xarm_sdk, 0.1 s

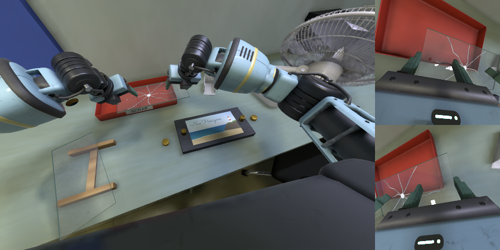R 670 -67 846, 50 24 -83, 7 -97 -23, 77. L 648 149 844, 53 -15 -83, 10 -97 24, 76. Base. Camera 220 -15 1185, 58 -12 -81, -21 -98 0
right.set_servo_cartesian([669.9, -66.8, 846.4, -164.6, -30.1, -3.6])
right.set_gripper_position(594)
left.set_servo_cartesian([647.8, 149.3, 844.2, 163.9, -29.9, 14.2])
left.set_gripper_position(587)
base.move(0.0, 0.0, 0.0)

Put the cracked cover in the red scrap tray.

right.set_servo_cartesian([698.7, -19.8, 847.7, -162.8, -30.3, -3.0])
right.set_gripper_position(581)
left.set_servo_cartesian([676.5, 178.9, 846.4, 162.6, -30.1, 14.6])
left.set_gripper_position(574)
base.move(0.0, -0.2, 0.0)
